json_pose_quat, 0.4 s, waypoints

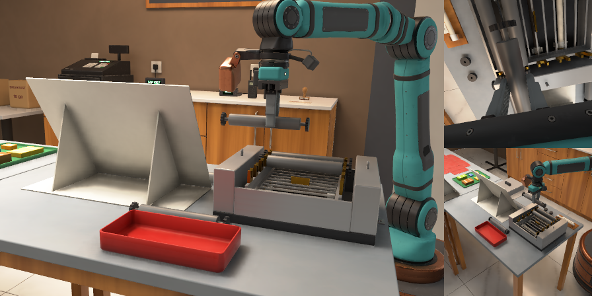R 746 -66 166, 0 1 -100, 87 49 1, 27. Camera 1440 533 296, -66 -73 -21, -75 67 3
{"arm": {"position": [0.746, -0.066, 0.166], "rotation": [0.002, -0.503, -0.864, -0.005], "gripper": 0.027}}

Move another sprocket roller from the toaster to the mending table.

{"arm": {"position": [0.745, -0.217, 0.135], "rotation": [0.001, -0.504, -0.864, 0.001], "gripper": 0.000}}
